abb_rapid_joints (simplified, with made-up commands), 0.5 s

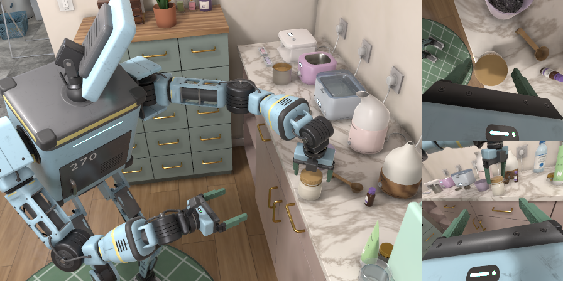R joints 61 -3 -40 86 -109 42 -45, 537 181 948, 25 96 -10, 97 -25 0, 110. L joints 116 38 -83 48 -106 101 123, 632 454 943, -10 22 -97, 91 41 0, 90. Torso joints 401. Camera 1103 -377 1792, -60 53 -60, 69 72 -6
T_ROB_R: MoveAbsJ [61.2,-2.8,-39.8,86.4,-109.4,42.3,-44.7], v10, fine, tool0;
T_ROB_R: g_MoveTo 110.0;
T_ROB_L: MoveAbsJ [115.7,37.8,-83.5,48.3,-106.4,101.3,122.8], v10, fine, tool0;
T_ROB_L: g_MoveTo 89.9;
Set_torso [401.1];

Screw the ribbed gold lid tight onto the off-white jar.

T_ROB_L: MoveAbsJ [113.1,42.4,-76.3,50.1,-100.3,97.7,143.4], v60, fine, tool0;
